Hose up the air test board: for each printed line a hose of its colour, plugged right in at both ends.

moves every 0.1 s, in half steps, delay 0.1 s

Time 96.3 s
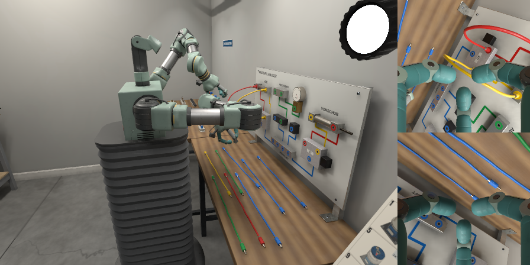C520 R540612509551586500477514596021t500482633i516509633m484509633e541560447 L529566554555577533513453588021t500519633i516491632m484491633e481490596

R481518402465518531500e492474458 L476540484496494514500
R483516402465518529500e492478462 L473540481498492514500e527510470
R481518400463518529500e492480464 L469544479501490516500
R482516396463520527500e491480466 L465546478503486519500
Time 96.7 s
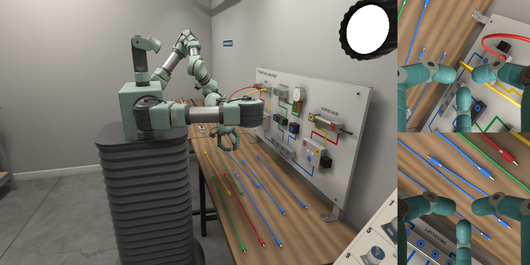C520 R537616492534592478483529594021t500482633i516509633m484509633e540555439 L525573552548581532514457589021t500519633i516491632m484491633e484493593

R476518393464520525500e490488462 L459562475505482521500
R471518388466518521500 L455580475506474525500
R464514393475514518500 L459598479508468528500
R460506405484508514500 L466606486508462528500
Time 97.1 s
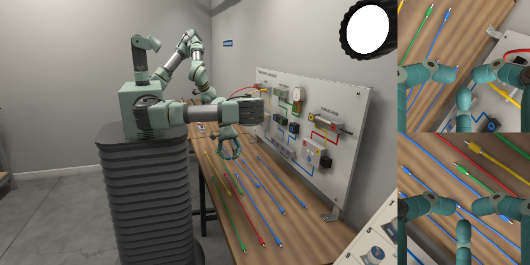C520 R533619474518589457487545588021t500482633i516509633m484509633e539552433 L519583548536586538510457589021t500519633i516491632m484491633e491493583

R466500424494504509500 L479614495508460528500
R475498443501500508500 L492620501506458525500
R490496462505498507500 L503618507502460523500
R508496477505498505500 L511604510501466520500
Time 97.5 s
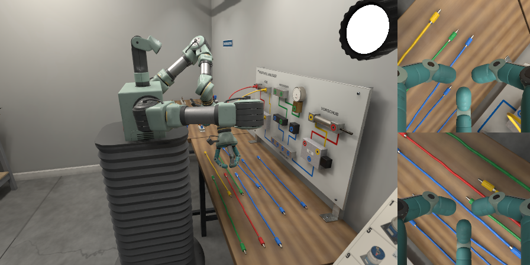C520 R528620460510587451487550586021t500482633i516509633m484509633e535551422 L515602546512588547498453588021t500519633i516491632m484491633e502503571

R520496487505500505500 L511584508497474516500e552584504
R523496494 L509560507498482512500e539566510
R519496497 L505538505497488508500
hold
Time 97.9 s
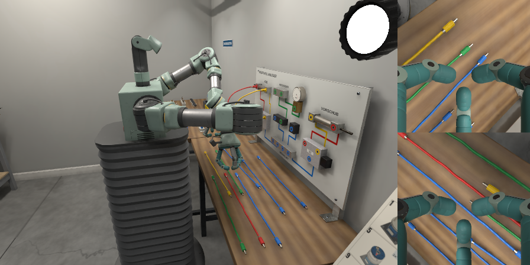C520 R531620456507589454485546587021t500482633i516509633m484509633e532552416 L516617547495588547487453587021t500519633i516491632m484491633e511517570

R502498500 L500506502
hold
hold
L498498502
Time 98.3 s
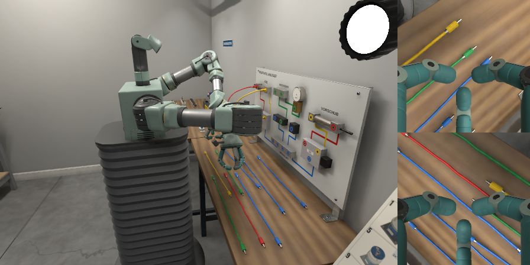C520 R532620456507589454485546587021t500482633i516509633m484509633e532553415 L517620548492588546486453587021t500519633i516491632m484491633e513520571

hold
R497498504 L497498504
R497498506 L499498506
Re502510502
hold
R497496504
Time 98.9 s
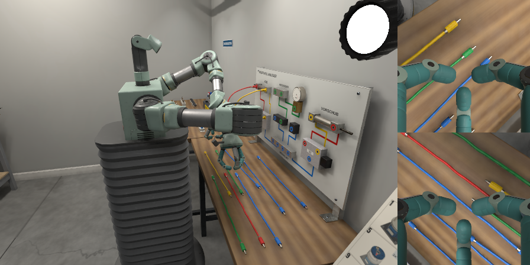C520 R532620457507589454485546587021t500482633i516509633m484509633e532553415 L517620548492588546486453587021t500519633i516491632m484491633e513520572

hold
hold
hold
B500495500
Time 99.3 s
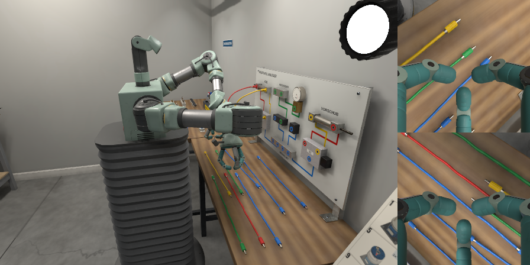C520 R532620457507589454485546587021t500482633i516509633m484509633e532554415 L517620548492588546486453587021t500519633i516491632m484491633e513520572

B499483500
B497468500
B496457500
B496453500
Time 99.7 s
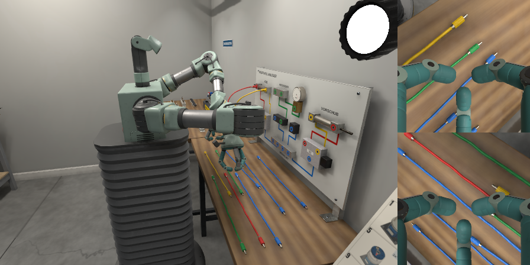C520 R533619450508588453485547587021t500482633i516509633m484509633e533554409 L518620541492589545486454588021t500519633i516491632m484491633e513520566

B497457499
B498467500
B499482500
hold
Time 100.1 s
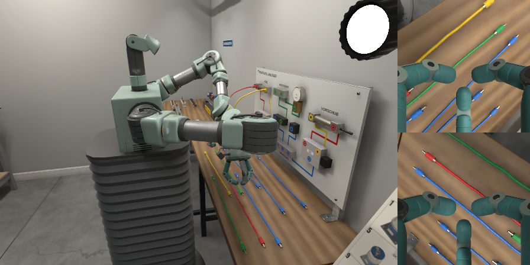C520 R535621429507589455485545588021t500482633i516509633m484509633e535554391 L520619521493588547486452587021t500519633i516491632m484491633e515520548

hold
hold
hold
R498502486 L498496486
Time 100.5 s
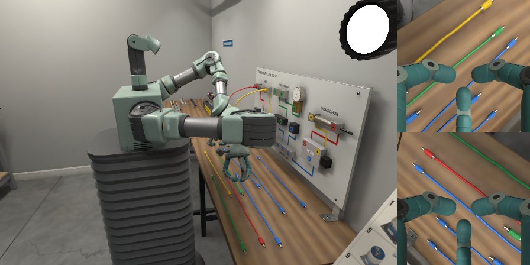C520 R535619433508588454485547587021t500482633i516509633m484509633e536553391 L519620525492589545486454588021t500519633i516491632m484491633e515520548

hold
hold
hold
hold
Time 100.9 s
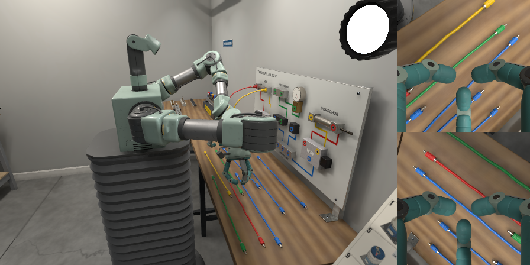C520 R535620431507589455485546588021t500482633i516509633m484509633e535554390 L520620522493588546486453587021t500519633i516491632m484491633e515520546

hold
hold
hold
Rt500501500i499499500m501499500 L500500500t500499500i499500500
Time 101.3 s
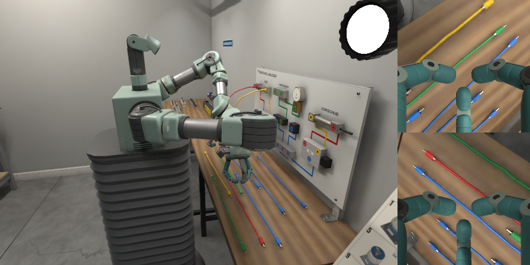C520 R535620432507589454485546587021t500482633i516509633m484509633e535554390 L519620523492588546486453587021t500519633i516491632m484491633e515520547

R500498502t500502499i497498499m502498499 L512514502t500498499i498501499m502501499
R503498505t500506496i493495495m507496495 L528534504t500494497i492505495m508505495
R517500507500494500500t500502498i497498498m503499498 L550560504500502500500t500498499i497502498m503502498
R533504509500486500500t500505497i494496496m506497496 L570580505500504500500t500494497i492505495m508505495
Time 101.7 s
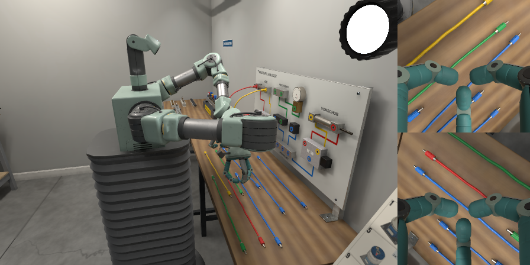C520 R535620431507589454485546587012t500485631i511506630m488507630e535554390 L522623523492588546486453587012t500515631i512493630m488493630e516522547

R557510511500478500500t500498502i503502503m498501503 L588584506500510500500t500502502i503498503m497498503e533606509
R576516516500472500500e507532509 L602578508500516498500t500502502e529616519
R598524520498470498500m496502503 L612560512500522498500
R612528524498470498500 L617540516500528498500
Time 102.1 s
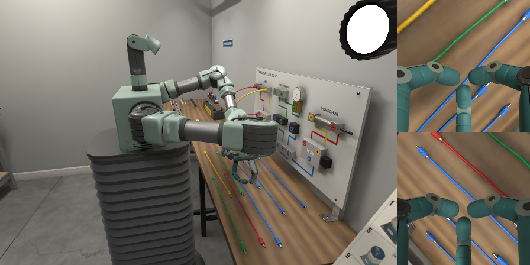C520 R545622433512589456475546585013t500485632i512507632m488507632e535557391 L537636524495588547491453588013t500515632i512493632m488493632e521537547

R620532523498472498500 L617520518500530498500
R624534524500474498500 L615508518498530498500
R626536522500474498500e504596537 L609500517500528498500
R626540522500476498500 L605498517500524498500
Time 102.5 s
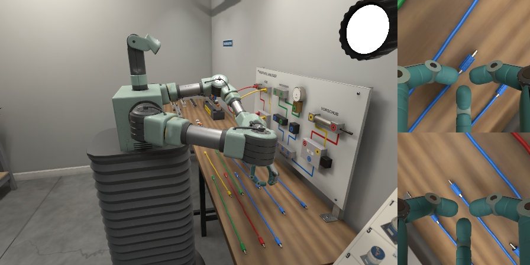C520 R565628438519589458462547580016t500484632i514508633m486508632e537566394 L556640527502588547505453588016t500516632i514492632m486492632e523549549

R624544520500478498500 L599498516500520498500
R619544519500478498500 L593498515500516500500
R605542517500480498500 L581496515500512498500
R587536514498484498500 L565496512500508498500
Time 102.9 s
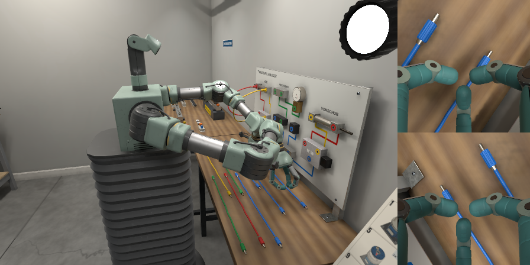C520 R586635442524589461452546575016t500484632i514508633m486508632e537581402 L573641530507588547515453587016t500516632i514492632m486492632e524556547

R563526510498488498500 L545496509
R543516507 L531496507498504498500
R523508506500494498500
hold
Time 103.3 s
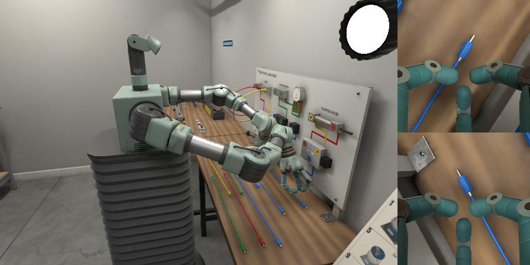C520 R597640443527588461448547571016t500484632i514508633m486508632e537588410 L581640531509588546517453587016t500516632i514492632m486492632e524560544

L500496502500500500500
R498496502500500498500
hold
hold
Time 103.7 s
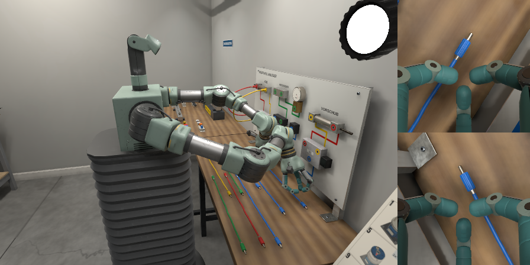C520 R598641443528588462447547571016t500484632i514508633m486508632e537588411 L582640531509588546517453587016t500516632i514492632m486492632e524561544

hold
hold
hold
R496494501
L496496499
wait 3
R496510499 L495512505
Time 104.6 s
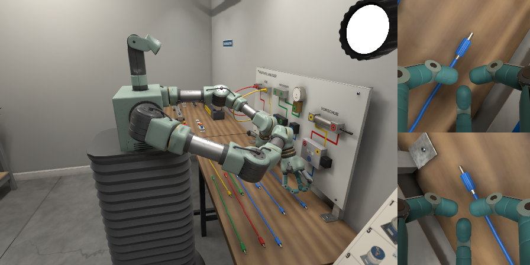C520 R598640443528588462448547571016t500484632i514508633m486508632e537588410 L582640531509588546517453587016t500516632i514492632m486492632e524561544

R496524497500502500500 L494526511500498500500
R496540497 L494542515
R498546498500502500500 L494548515500496498500
R498542498 L494544511
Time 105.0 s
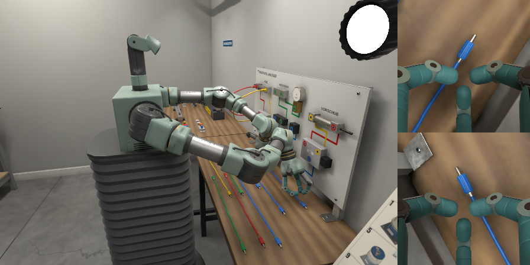C520 R598644443528588462448547571016t500484632i514508633m486508632e537590411 L582644532508588546517453587016t500516632i514492632m486492632e524563544

R498534500 L495534507
R496520499 L495522503
R496512501 L496512501
L496506501
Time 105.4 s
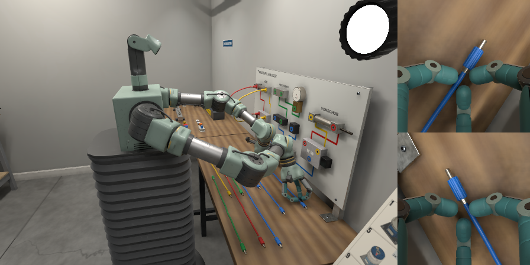C520 R598650443527588462448547572016t500484632i514508633m486508632e536593412 L581651533508588546515453587016t500516632i514492632m486492632e524568543

hold
hold
R498502502t500504500i497498500m503498500 Lt500496500i497501500m503502500
Rt500505500i496498500m504498500 L498504502t500495500i496502500m504502500
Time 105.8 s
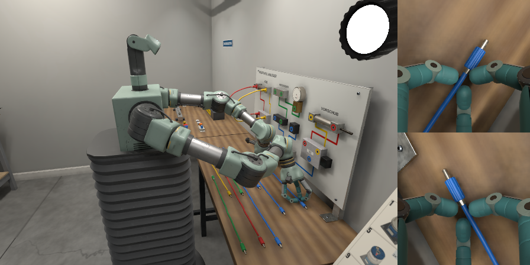C520 R598651443527588462448547572015t500484632i513507632m486508632e535594412 L581651533509588547515453587015t500516632i514493632m486492632e524569543

R498502500t500505500i496498500 Li496502501
Rt500504501i496499501m504499501 Lt500496501i496502501m504502501
Rt500504500i496498500m504499500 Lt500496501i496501501m504502501
Rt500505500i495498500m505498500 Lt500495500i495502500m505502500
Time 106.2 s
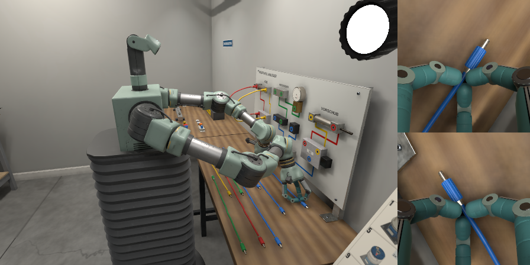C520 R598651443528588462448547572007t500489633i510505633m489505632e535594412 L581651533509588546515453587007t500511633i511495632m489495632e524569543

Rt500501499i499500499m503499499 Lt500500499i499500499m505502499
R498502500t500509493i488494491m512494491 Lt500495496i494503496m506503496
R498500502t500517486i479488480m521489480 L498500502t500486490i484509486m517509486
R495494503t500523481i473485471m526486472 L496494499t500479483i475513476m524513475
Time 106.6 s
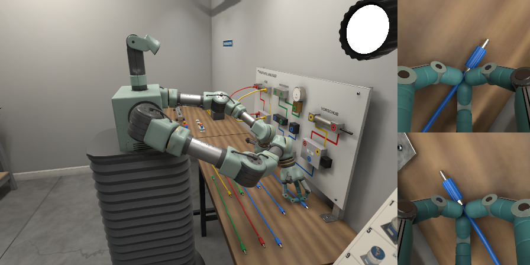C520 R598651443528588462448547572005t500490633i510505633m490505633e535594412 L581651533509588546515453587005t500510633i510495633m491496633e524569543

R495480507 L497480495t500477481i474515472m525514472
R494462509t500522480i474486473m525488476 L497464493m524512474
R494446509i473486473 L497446491i474516472
R494438509 L497438493i473516472e503458496
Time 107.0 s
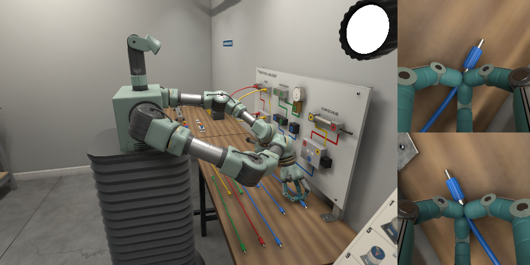C520 R598649443527588462448547571002t500491634i509504632m492503630e536593412 L582649533509588547515453587000t500508633i509494633m494498631e524568543

R497442508m525488476 L497442493t500479480m524513473e500464498
R497456508t500522479 L496456497i473516471e501472494
R497472504 L496474497m525513473e501492492
hold
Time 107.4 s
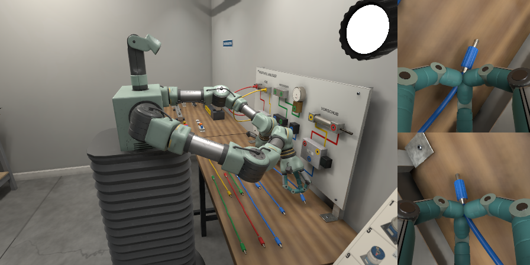C520 R598641445528588462448547572002t500492635i509504632m492502630e537588412 L582641531509588546515453587000t500507634i509494633m494498632e524561544

R496492501m525488476 Lt500478480
L498496502
Lt500478479m525513472
Ri472486472 Li473517470
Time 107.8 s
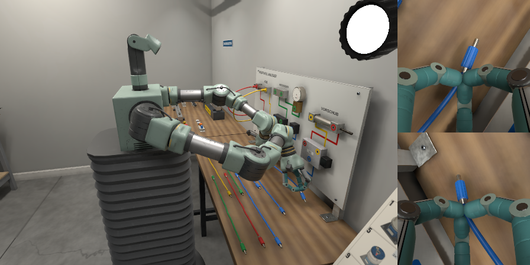C520 R598639445527588462448547572001t500492635i509504632m492502630e538588411 L582640531509588546515453587000t500507634i509494633m494497632e524560543

hold
R489494502 L486490500
R475490504 L468480495498502498500
R460484510500500498500t500522478 L443468489499504492500
